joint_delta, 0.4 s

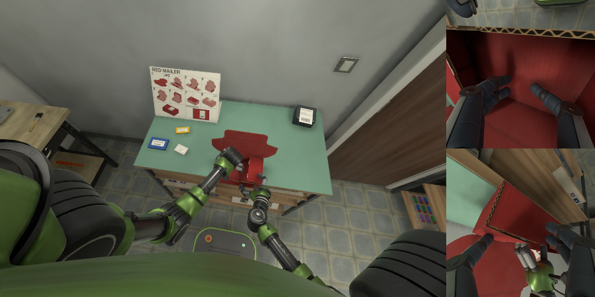R joints -41 -26 98 -81 -50 -34, 411 -76 69, 68 34 -65, -64 72 -28, 86, tips 0 -54 145, 12 49 147, -12 49 147. L joints -28 4 82 -20 -85 -58, 484 8 29, 19 -39 -90, 6 92 -39, 31, tips 0 24 146, 12 -24 147, -12 -23 147. Torso joints 796. Base. Camera 92 9 935, 49 8 -87, 17 -99 0

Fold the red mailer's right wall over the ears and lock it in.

R516496498500527505503t500501500i500504500m500504500 L483518555493408480553t500541498i500489500m500489500 B500500500
